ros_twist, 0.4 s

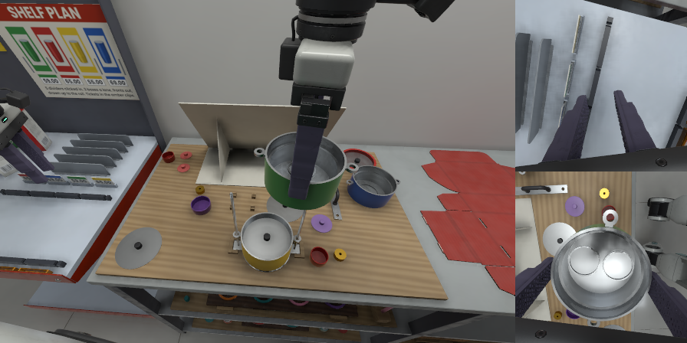R 405 2 313, 0 -1 -100, -100 4 0, 122. L 405 649 141, 0 0 -100, -86 -51 0, 36. Base. Head 13 45. Camera 150 18 531, 69 15 -71, 22 -98 0

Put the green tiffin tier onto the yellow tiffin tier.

right_twist: {linear: {x: -0.029, y: 0.106, z: -0.128}, angular: {x: 0.00, y: -0.01, z: 0.43}}
right_gripper: {position: 0.110}
left_twist: {linear: {x: 0.000, y: 0.000, z: 0.000}, angular: {x: 0.00, y: 0.00, z: 0.00}}
left_gripper: {position: 0.036}
cmd_vel: {linear: {x: 0.000, y: 0.000}, angular: {z: 0.000}}
head: {pan: 0.00, tilt: 0.00}
